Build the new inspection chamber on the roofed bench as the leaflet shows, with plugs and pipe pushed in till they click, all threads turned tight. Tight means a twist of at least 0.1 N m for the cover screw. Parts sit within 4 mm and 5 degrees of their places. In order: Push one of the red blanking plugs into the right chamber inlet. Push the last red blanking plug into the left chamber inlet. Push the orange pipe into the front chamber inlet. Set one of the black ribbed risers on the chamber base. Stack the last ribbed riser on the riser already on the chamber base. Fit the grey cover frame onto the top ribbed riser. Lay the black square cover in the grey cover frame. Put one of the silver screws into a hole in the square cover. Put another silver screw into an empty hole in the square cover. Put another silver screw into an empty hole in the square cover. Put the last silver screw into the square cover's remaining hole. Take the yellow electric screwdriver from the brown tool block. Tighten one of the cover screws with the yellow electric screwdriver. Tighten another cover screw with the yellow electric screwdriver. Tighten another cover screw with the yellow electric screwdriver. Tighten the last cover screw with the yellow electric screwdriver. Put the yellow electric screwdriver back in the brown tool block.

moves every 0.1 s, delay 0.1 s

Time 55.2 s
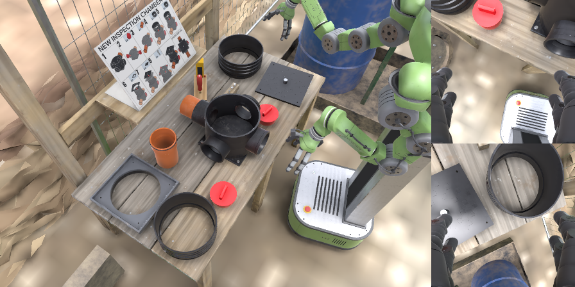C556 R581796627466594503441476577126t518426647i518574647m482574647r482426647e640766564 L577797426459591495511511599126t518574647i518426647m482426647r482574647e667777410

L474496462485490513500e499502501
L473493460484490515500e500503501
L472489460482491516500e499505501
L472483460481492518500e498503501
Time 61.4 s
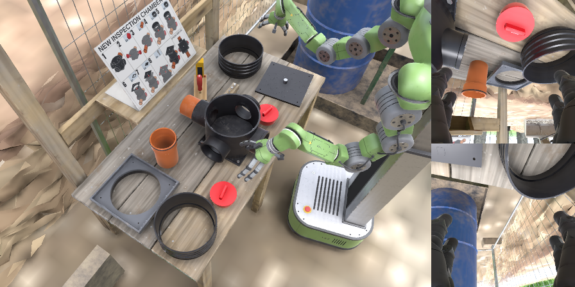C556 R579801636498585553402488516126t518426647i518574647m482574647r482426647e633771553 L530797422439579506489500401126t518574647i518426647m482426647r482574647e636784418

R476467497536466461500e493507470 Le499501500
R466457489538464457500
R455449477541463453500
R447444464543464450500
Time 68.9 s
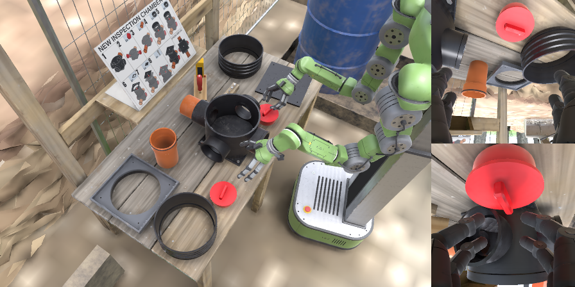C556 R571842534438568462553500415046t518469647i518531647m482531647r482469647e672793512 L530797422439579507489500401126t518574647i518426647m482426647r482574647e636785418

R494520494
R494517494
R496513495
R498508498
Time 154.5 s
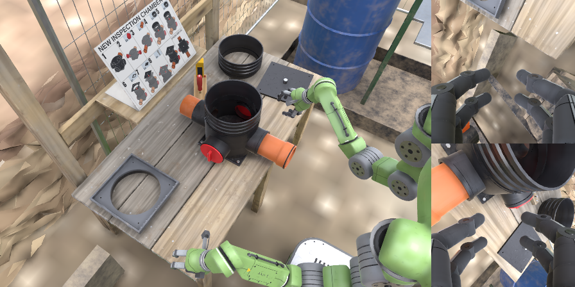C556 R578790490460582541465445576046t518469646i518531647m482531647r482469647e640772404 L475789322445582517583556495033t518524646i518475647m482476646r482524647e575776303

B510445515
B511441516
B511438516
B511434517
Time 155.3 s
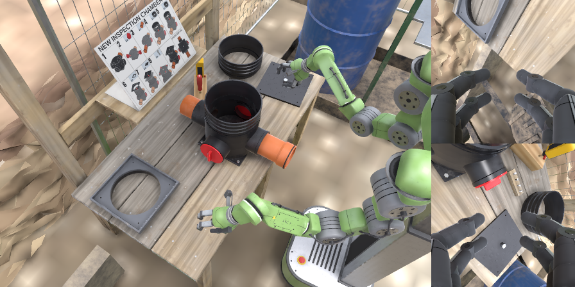C556 R581790533457582537458445572046t518469646i518531647m482531647r482469647e651772452 L495789356444582512583556503033t518524646i518475647m482476646r482524647e595776345

B513429519
B513429518
B512430518
B512432517
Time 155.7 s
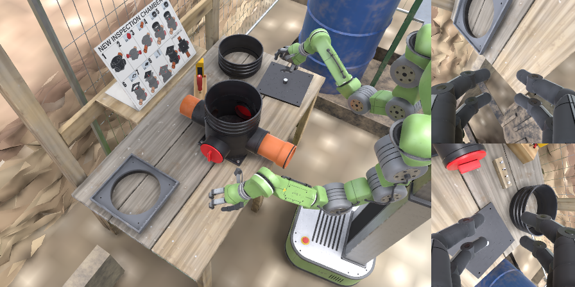C556 R581790557455582535454445570046t518469646i518531647m482531647r482469647e655772480 L504789376443582509582556507033t518524646i518475647m482476646r482524647e605776370

B511436517
B511439516
B510442515
B509446514
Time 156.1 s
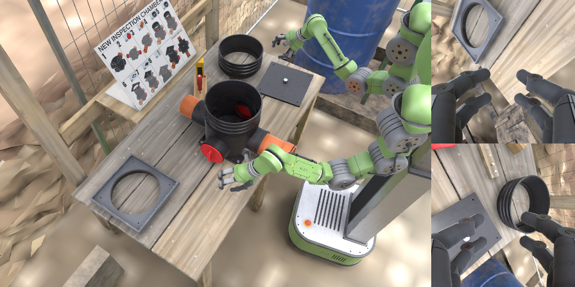C556 R580790579453582532451445568046t518469646i518531647m482531647r482469647e658772506 L512789394443582506582556511033t518524646i518475647m482476646r482524647e613776394

B508450513
B508455512
B507461510
B506467508
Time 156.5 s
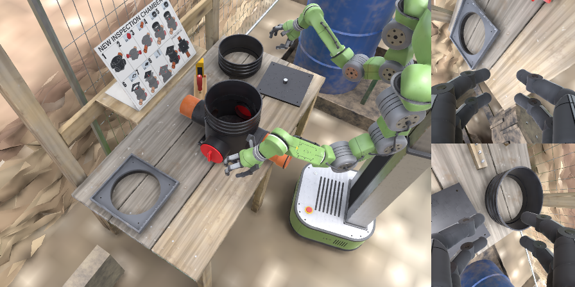C556 R579790596452582531448445566046t518469646i518531647m482531647r482469647e659772527 L518789409443582503581556514033t518524646i518475647m482476646r482524647e619776413

B504473507
B503479506
B502486504
B502493502
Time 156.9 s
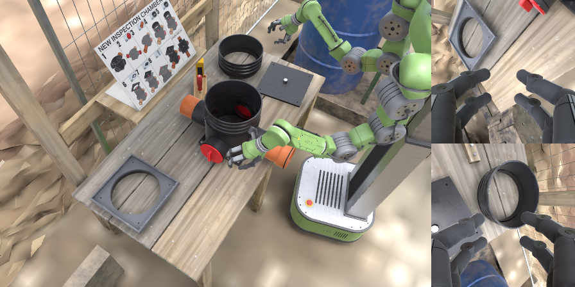C556 R578790605451582530447445565046t518469646i518531647m482531647r482469647e659772538 L520789416443582502581556516033t518524646i518475647m482476646r482524647e622776423

hold
hold
hold
hold
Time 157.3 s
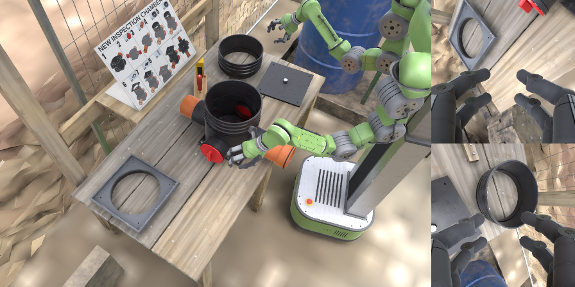C556 R577790605451582530447445565046t518469646i518531647m482531647r482469647e659772540 L520789416443582502581556516033t518524646i518475647m482476646r482524647e622776425

hold
hold
hold
hold
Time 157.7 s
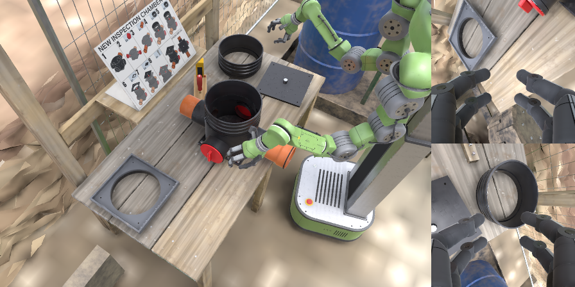C556 R577790605451582530447445565046t518469646i518531647m482531647r482469647e659772540 L520789417443582502581556516033t518524646i518475647m482476646r482524647e622776425

hold
R497507499500501499500
R493515500500502498500
R489525500501503497500
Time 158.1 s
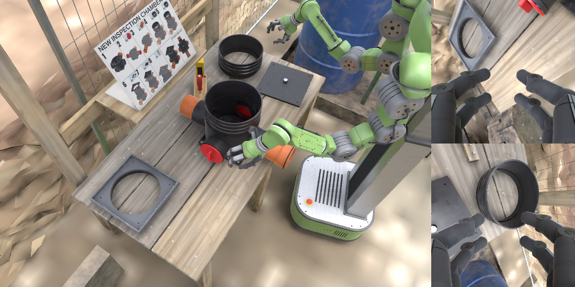C556 R576792605453583530447446565046t518469646i518531647m482531647r482469647e659772540 L520789416443582502581556516033t518524646i518475647m482476646r482524647e622776425

R486531501501503496500
R483537500501504495500
R481540500501504494500
R481542500501505494500
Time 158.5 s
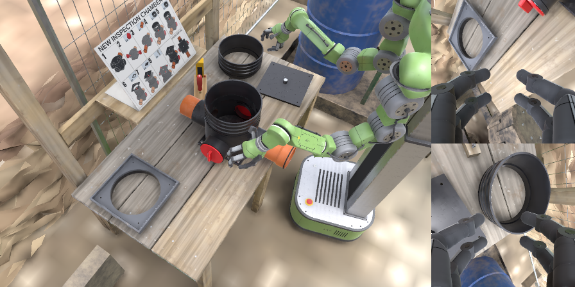C556 R570806606460585533447449567046t518469646i518531647m482531647r482469647e655774540 L520789417443582502581556516033t518524646i518475647m482476646r482524647e622776425

R481541500501505494500
R483536500501504495500
R486530500501503496500
R490522500501502498500
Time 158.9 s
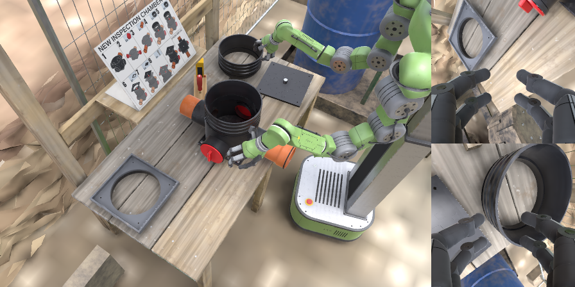C556 R562822606469588536447453570046t518469646i518531647m482531647r482469647e647774542 L520789417443582502581556516033t518524646i518475647m482476646r482524647e622776425

R494514500501502499500
R498507499
R500502499500500500500
hold
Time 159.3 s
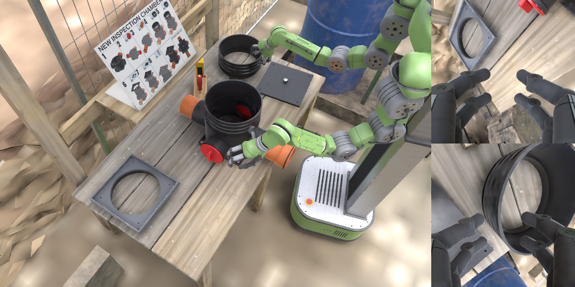C556 R560828606472588538448453571046t518469646i518531647m482531647r482469647e644774543 L520789417443582502581556516033t518524646i518475647m482476646r482524647e622776425

hold
R500507502
R498516503
R498521504
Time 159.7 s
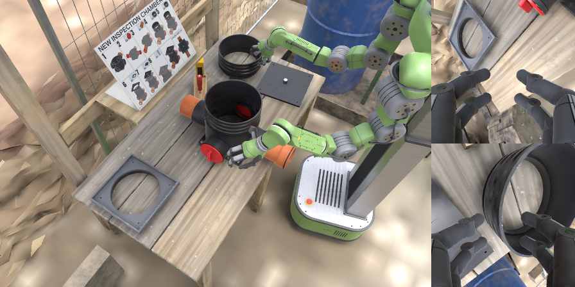C556 R560830606472588537447453571046t518469646i518531647m482531647r482469647e644774543 L520789417443582502581556516033t518524646i518475647m482476646r482524647e622776425

R498522504
R498523504
R498522503
R498519503
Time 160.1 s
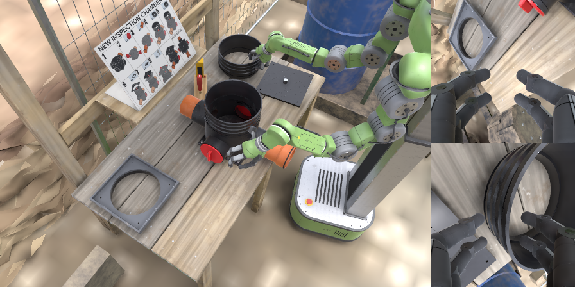C556 R558840608472589537447453571046t518469646i518531647m482531647r482469647e642775545 L520789417443582502581556516033t518524646i518475647m482476646r482524647e622776425

R499515502
R500508501
R501503500
hold
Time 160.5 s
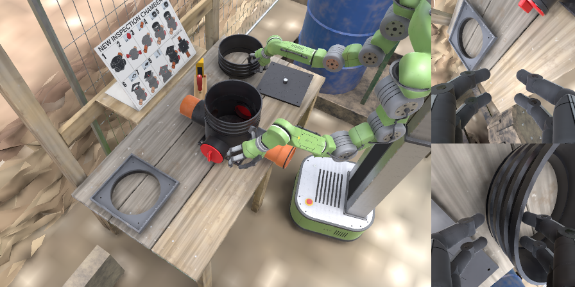C556 R558845609472588537447453571046t518469646i518531647m482531647r482469647e640775546 L520789417443582502581556516033t518524646i518475647m482476646r482524647e622776425

Rt500502500i500497500m500497500r500503500
Rt500505500i500494500m500494500r500505500
Rr500505500
Rt500505500i500494500m500494500r500505500
Rt500504500i500494500m500494500r500505500
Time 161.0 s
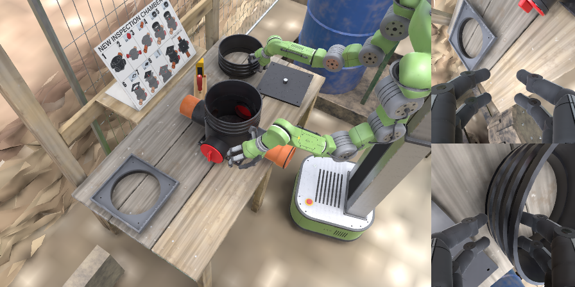C556 R557845609472588537447453571036t518474646i518526647m482526647r482474647e640775546 L520789417443582502581556516033t518524646i518475647m482476646r482524647e622776425

Rt500504500i500494500m500494500r500505500
Rt500504500i500494500m500494500r500505500
Rt500504500i500494500m500494500r500505500
Rt500504500i500494500m500494500r500505500
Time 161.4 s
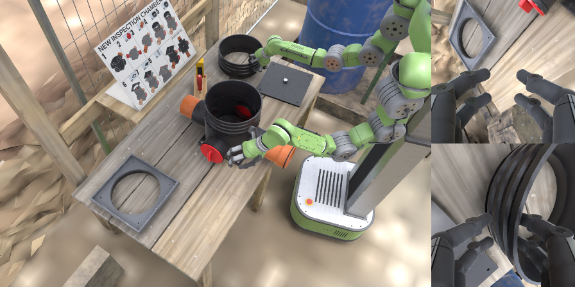C556 R557845609472588537447453571025t518479646i518519647m482519647r482479647e640775546 L520789417443582502581556516033t518524646i518475647m482476646r482524647e622776425

Rt500504500i500494500m500494500r500505500
Rt500504500i500494500m500494500r500505500
Rt500504500i500494500m500494500r500505500
Rt500504501i500494500m500499500r500505500
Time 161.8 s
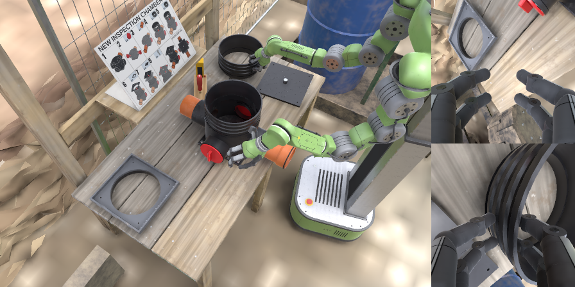C556 R557845609472588537447453571013t518484646i518513647m482513647r482485647e640775546 L520789417443582502581556516033t518524646i518475647m482476646r482524647e622776425

Rt500504500i500499499m500500499r500505500
Rt500505500m500500499r500506500
Rt500506500r500501500
Rt500503500
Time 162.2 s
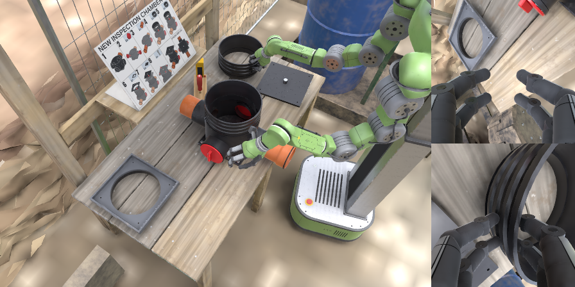C556 R557845609472588537447453571008t518489647i518513647m482514647r482489647e640775546 L520789417443582502581556516033t518524646i518475647m482476646r482524647e622776425

Rt500514493i500476489m500476489r500522489
Rt500527482i500458471m500458471r500541471
Rt500536472i500448455m500449455r500550455
Rt500534474i500449455r500550455
Rt500532476
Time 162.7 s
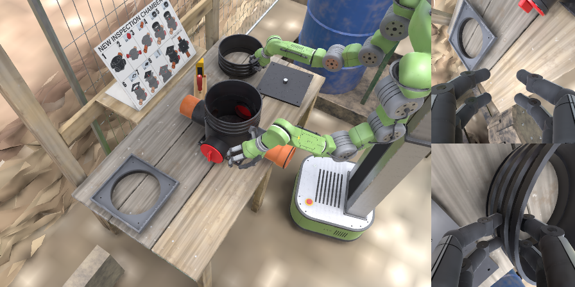C556 R558845609473589537447454571001t518494645i518511646m482512646r482491646e640775546 L520789417443582502581556516033t518524646i518475647m482476646r482524647e622776425

R501496500i500449455
R501489499
R500479499
R500470500502499502500
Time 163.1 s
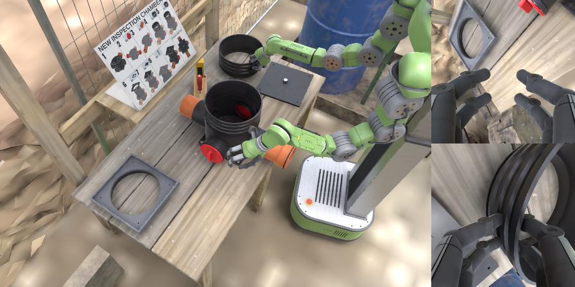C556 R558843609473589536446455572001t518494644i518511646m482511646r482491646e640775546 L520789417443582502581556516033t518524646i518475647m482476646r482524647e622776425

R501466500502497501500
R502464499502495501500
R502461498501494501500
R502466499501495501500
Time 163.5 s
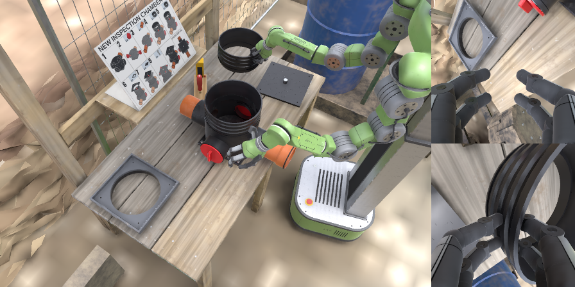C556 R558830609471589535443455569001t519494644i518511646m482511646r482491646e641773546 L520789417443582502581556516033t518524646i518475647m482476646r482524647e622776425

R501475500502496501500
R501487500
hold
Rt500531478m500450455r500549457
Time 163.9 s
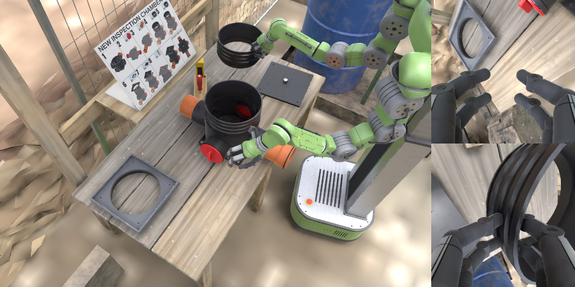C556 R558822609470590533439456566001t519494644i518511646m482511646r482491646e642771546 L520789417443582502581556516033t518524646i518475647m482476646r482524647e622776425

hold
R501497499502500502500
hold
R503492498503499502500
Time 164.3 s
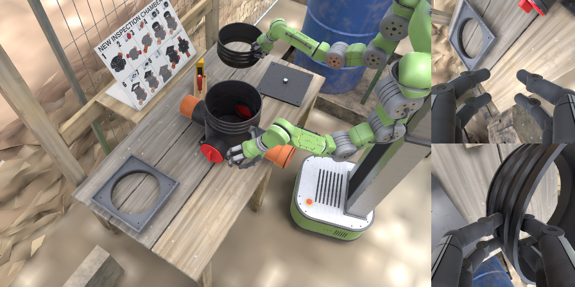C556 R558822609470590533439455566001t519494644i518511646m482511646r482491646e642771546 L520789417443582502581556516033t518524646i518475647m482476646r482524647e622776425

R505482496503496502500
R509470493502493502500
R512459492502490502500
R515451490502488502500
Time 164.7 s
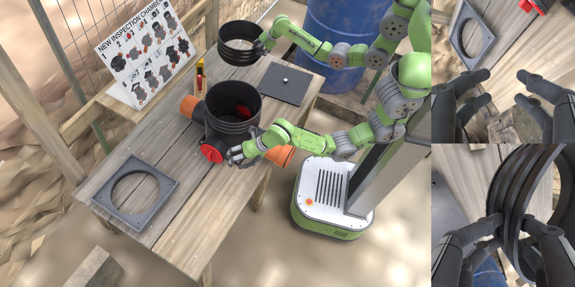C556 R560815607468589532435455561001t519494644i518511646m482511646r482491646e644771545 L520789417443582502581556516033t518524646i518475647m482476646r482524647e622776425

R516445489502486501500e508493500
R516443487502485501500e504492501
R515444485502485501500
R513446480502484501500
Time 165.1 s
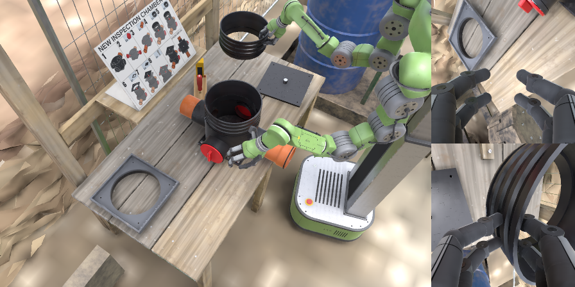C556 R566793602462589526424454547001t519494644i518511646m482511646r482491646e648768544 L520789417443582502581556516033t518524646i518475647m482476646r482524647e622776425

R511447475502483501500
R507450468501482502500t499530479i500449454m500450454
R503455461501481501500
R499463455501481501500
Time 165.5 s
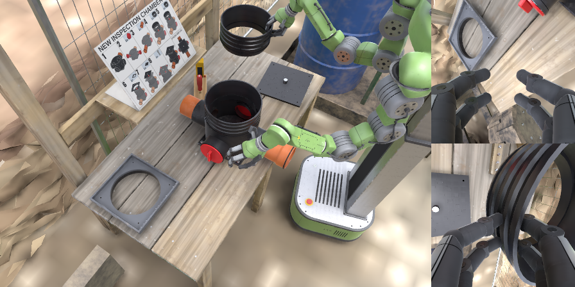C556 R570773591457589517415454527001t518494644i518511646m482510646r482491646e649762543 L520789417443582502581556516033t518524646i518475647m482476646r482524647e622776425

R495470450501482501500
R491477447501483501500
R488484445500483501500
R487489445500484502500
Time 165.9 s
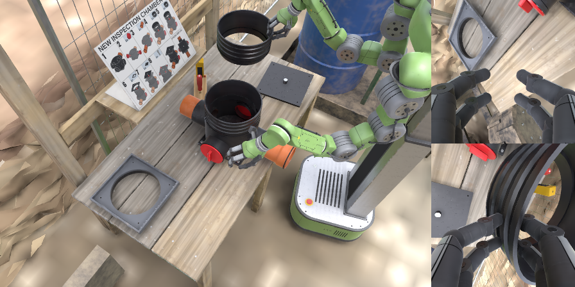C556 R567762570456589508411455504001t518494644i518511646m482511646r482491646e648755539 L520789417443582502581556516033t518524646i518475647m482476646r482524647e622776425

R486491444500484502500e492498488
R485492444500485502500e490499488
R485493444500485502500e488498488
R485493445500485502500
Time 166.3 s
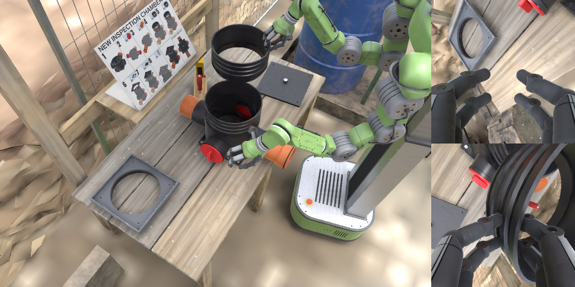C556 R560760547456590498412456484001t518494644i518511646m482511646r482491646e646753533 L520789417443582502581556516033t518524646i518475647m482476646r482524647e622776425

R485493445500485502500
R486494447499486502500
R487494450499487502500
R490501458499489502500
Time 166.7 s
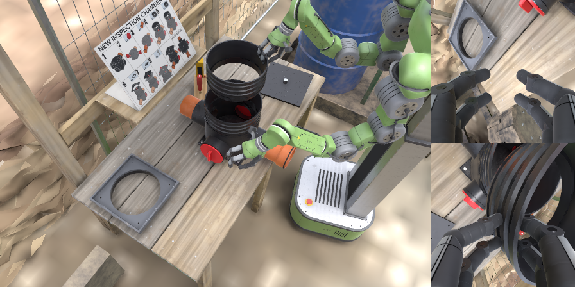C556 R553758524458590490416457466001t518494644i518511646m482511646r482491646e640751527 L520789416443582502581556516033t518524646i518475647m482476646r482524647e622776425

R493511470499492502500
R496519483499495503500t500529480m500450453r500549456
R499519494
R502513499
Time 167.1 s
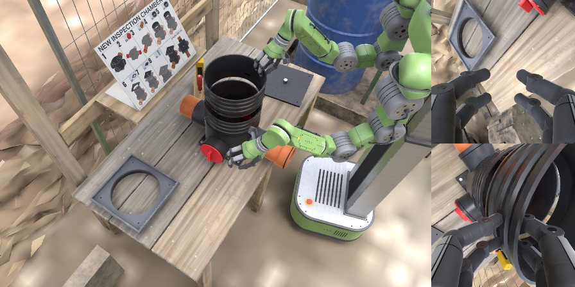C556 R550764513459590486420457457001t518494644i518511646m482511646r482491646e638752523 L520789416443582502581556516033t518524646i518475647m482476646r482524647e622776425

R503505501499500502500
R502499501498500502500
hold
R502497500498500503500
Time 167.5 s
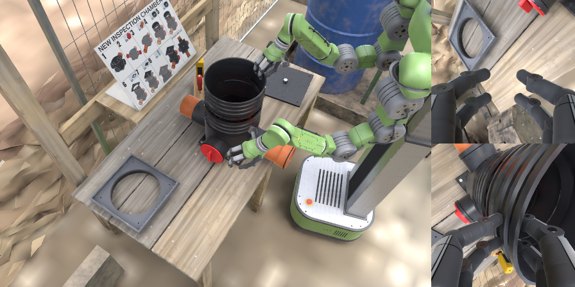C556 R550767513459590485420457458001t519494644i518511646m482511646r482491646e639755523 L520789416443582502581556516033t518524646i518475647m482476646r482524647e622776425

hold
hold
R501497501498500502500
hold
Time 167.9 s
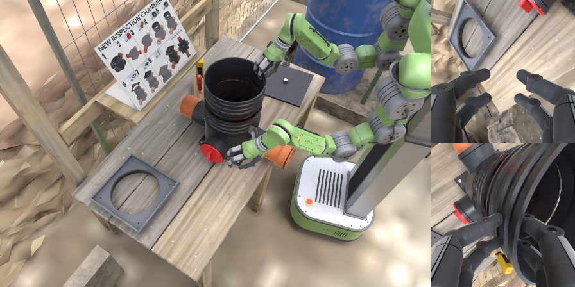C556 R550767513459590485421456458001t519494644i518511646m482511646r482491646e639756523 L520789416443582502581556516033t518524646i518475647m482476646r482524647e622776425

hold
R502500500499500501500
R502502501499500500500
R502504501
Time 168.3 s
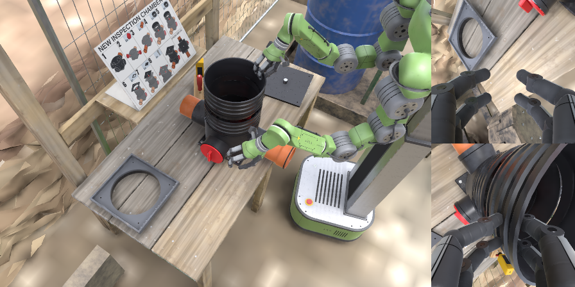C556 R550768513460590484420457458001t519494644i518511646m482510646r482491646e639755523 L520789416443582502581556516033t518524646i518475647m482476646r482524647e622776425

R502505501e499506500
R502506500e499509500 Le498501500
R502507500499500503500
R502507501t500529481i500449453m500450452
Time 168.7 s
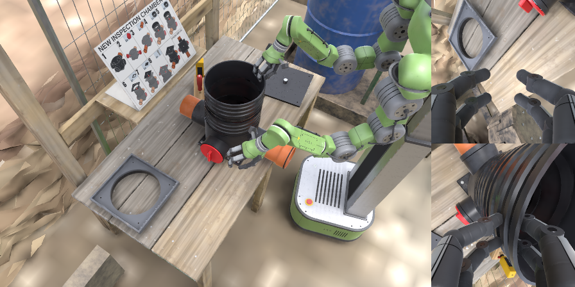C556 R550771513461591484419458458001t519494644i518511646m482511646r482491646e639757523 L520789416443582503581556516033t518524646i518475647m482476646r482524647e622777425

R503509501499500503500
R503509501499500503500
R503508501
R502504502499500503500
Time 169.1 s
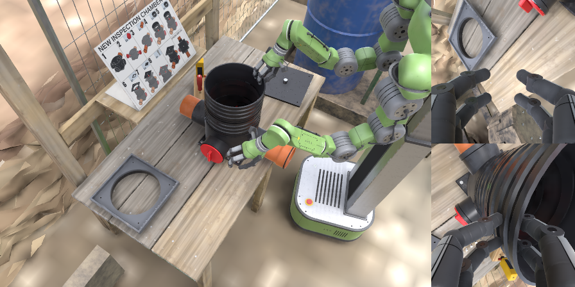C556 R550776513459590484420457458001t519493645i518511646m482510646r482491646e641761523 L520789416443582503581556516033t518524646i518475647m482476646r482524647e622777425

hold
hold
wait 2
R501500500500500500500t500515492i500468481m500469481r500530483
Rt500499500i500499500m500499500r500501500
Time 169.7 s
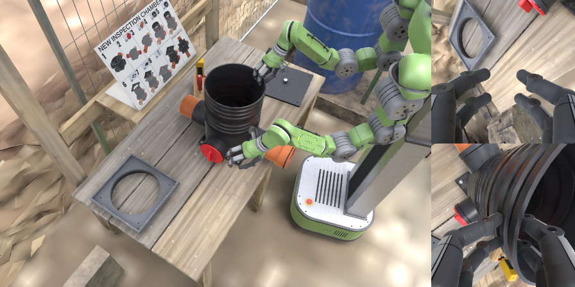C556 R550777513459590484421456458001t519493645i518511646m482510646r482491646e642762524 L520789416443582502581556516033t518524646i518475647m482476646r482524647e622777425

Ri500501500m500501500r500499500
Rt500499500i500501500m500501500r500498500
Rt500499499i500501499m500501499r500498499
R502500501t500498500i500501499m500501499r500497500
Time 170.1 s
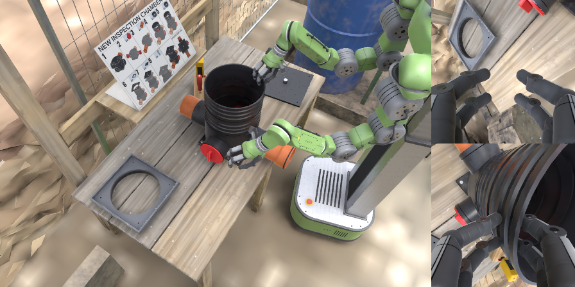C556 R550776513459590484420457458006t519491645i518514647m482513647r482490646e641761524 L520789416443582503581556516033t518524646i518475647m482476646r482524647e622777425

Rt500490501i500507499m500508499r500491500
Rt500484502i500514500m500514499r500486501
Ri500512500
Ri500507500m500507500
